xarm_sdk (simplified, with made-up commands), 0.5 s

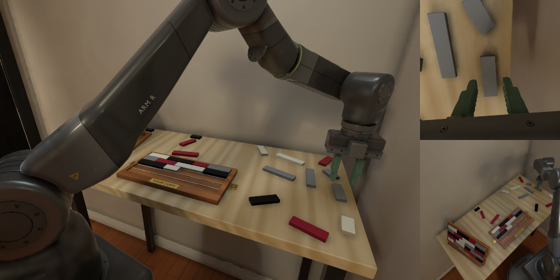R 562 -422 49, 0 1 -100, 18 -98 -1, 35. Base. Camera -20 -363 342, 80 47 -37, 51 -86 0
arm.set_servo_cartesian([562.4, -422.3, 48.9, -179.5, -0.1, 10.5])
arm.set_gripper_position(272)
base.move(0.0, 0.0, 0.0)

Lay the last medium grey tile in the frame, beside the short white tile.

arm.set_servo_cartesian([562.0, -422.1, 40.6, -179.8, -0.3, 10.5])
base.move(0.0, 0.1, 0.0)
